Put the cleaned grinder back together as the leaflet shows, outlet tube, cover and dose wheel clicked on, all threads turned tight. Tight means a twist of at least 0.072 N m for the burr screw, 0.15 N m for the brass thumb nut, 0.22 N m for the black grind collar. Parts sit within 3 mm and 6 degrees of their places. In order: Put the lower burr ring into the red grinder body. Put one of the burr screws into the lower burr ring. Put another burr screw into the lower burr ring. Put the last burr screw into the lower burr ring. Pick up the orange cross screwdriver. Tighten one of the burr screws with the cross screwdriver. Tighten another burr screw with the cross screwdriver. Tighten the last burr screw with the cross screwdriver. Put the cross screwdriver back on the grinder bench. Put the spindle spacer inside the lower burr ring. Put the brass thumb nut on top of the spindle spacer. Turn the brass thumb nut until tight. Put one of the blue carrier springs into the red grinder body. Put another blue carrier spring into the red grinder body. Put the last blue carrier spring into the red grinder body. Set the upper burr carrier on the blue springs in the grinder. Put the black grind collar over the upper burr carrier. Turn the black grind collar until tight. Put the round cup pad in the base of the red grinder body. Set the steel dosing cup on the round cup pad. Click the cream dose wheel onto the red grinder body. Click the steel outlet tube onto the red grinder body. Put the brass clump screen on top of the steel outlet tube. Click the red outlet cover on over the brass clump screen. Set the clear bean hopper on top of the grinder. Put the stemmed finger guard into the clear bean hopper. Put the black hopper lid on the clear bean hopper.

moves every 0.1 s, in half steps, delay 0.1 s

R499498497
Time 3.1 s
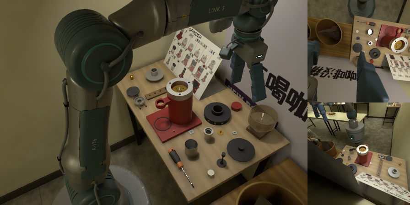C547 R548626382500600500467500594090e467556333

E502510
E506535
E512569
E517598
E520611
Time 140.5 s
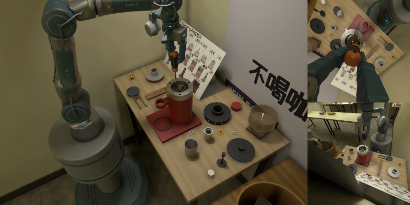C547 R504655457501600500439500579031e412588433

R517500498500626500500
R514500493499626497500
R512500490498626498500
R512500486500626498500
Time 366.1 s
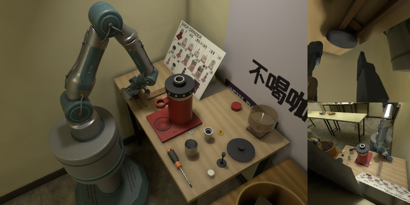C547 R432736495436569533445488417085e442604456

R499500498502500499500
hold
hold
hold
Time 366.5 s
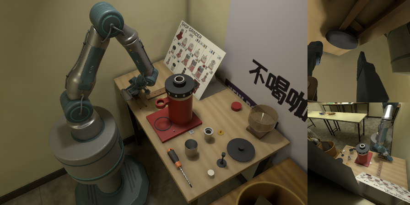C547 R432737496436569533446489417085e442604456

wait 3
R499498496
hold
R499498498
hold
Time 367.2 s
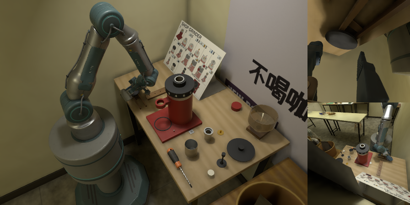C547 R432737495436569533446489417085e442604456

hold
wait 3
R504506502
R507512505
R508518506
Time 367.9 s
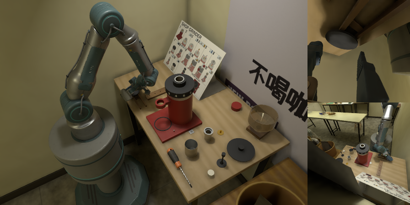C547 R433738496436569533446489417085e444606457

R504516505500500500496
R503512503
R503506503
hold
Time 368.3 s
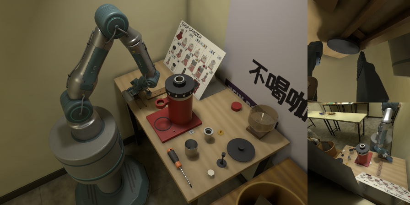C547 R434741497435569533446489417085e446608458

hold
R499498498500500500492
hold
hold
